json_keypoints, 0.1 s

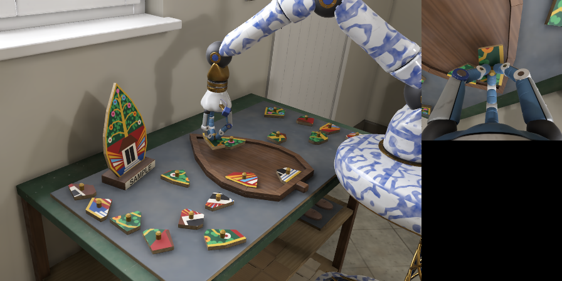R 566 201 92, 0 -1 -100, 88 48 -1, 7, tips 0 -11 146, 10 6 147, -10 6 146. Base. Camera -149 1094 653, 56 -69 -45, -75 -65 6
{"arm": {"points": [566.7, 201.7, 211.8, 554.6, 194.4, 91.8, 578.3, 207.2, 91.7], "thumb": [0.0, -11.0, 146.3], "index": [10.2, 6.0, 146.6], "middle": [-10.0, 5.6, 146.2]}, "base": [0.0, 0.0, 0.000]}

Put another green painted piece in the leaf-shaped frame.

{"arm": {"points": [561.4, 217.7, 195.7, 551.7, 212.9, 75.8, 569.8, 221.4, 75.6], "thumb": [0.0, -2.5, 141.5], "index": [-0.7, -0.7, 139.7], "middle": [0.4, -0.1, 139.8]}, "base": [0.2, -0.1, 0.000]}
